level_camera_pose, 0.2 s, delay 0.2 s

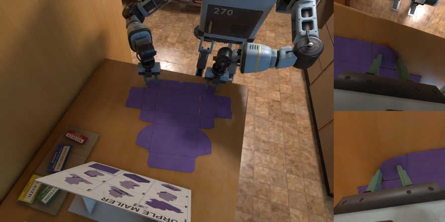R -79 769 731, 7 100 -1, 100 -7 -5, 43. L 243 769 686, -9 100 1, 97 9 -21, 41. Base. Camera 1544, 1 82 57, 100 -1 0
R480692433507600499600493495043 L561692421491600501597509479041 B500500500

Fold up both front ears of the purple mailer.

R484693432509600499600491497040 L563693422491600502597510479040
